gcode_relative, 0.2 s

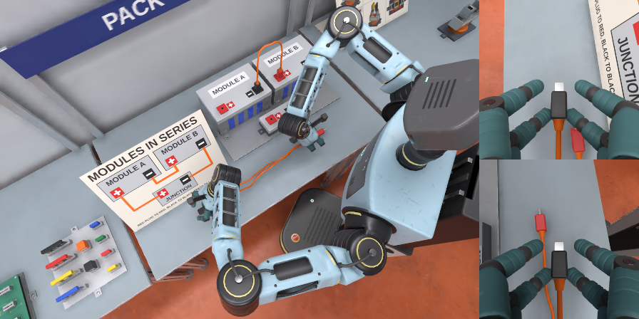R 276 -123 99, -30 -42 -85, -82 58 0, 32, tips 19 -24 131, 19 24 131, -19 15 130, -19 -15 130. L 509 296 88, 31 44 -85, 82 -57 0, 33, tips 19 24 131, 19 -24 131, -19 -15 130, -19 15 130. Base. Camera 253 382 1012, 23 -31 -92, -88 -47 -6

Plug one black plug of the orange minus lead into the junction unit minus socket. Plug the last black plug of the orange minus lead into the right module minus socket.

T1 G91 G1 X28.5 Y-42.9 Z22.4 A5.8 B-3.9 C0.9 S32.4
T2 G91 G1 X-14.2 Y-35.2 Z14.3 A-5.9 B4.1 C0.5 S32.5
